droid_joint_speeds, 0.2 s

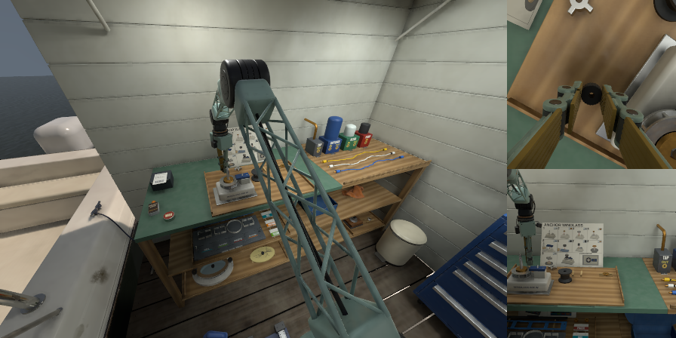R joints -3 53 68 0 58 -110, 1005 58 116, 2 0 -100, -92 -40 -2, 30. Torso joints 153. Base. Camera 64 181 722, 79 -27 -55, -33 -94 0

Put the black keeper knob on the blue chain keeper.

[0.07, -0.27, 0.38, 0.00, -0.10, -0.73, 0.90, 0.000, 0.000, 0.000, 0.00]
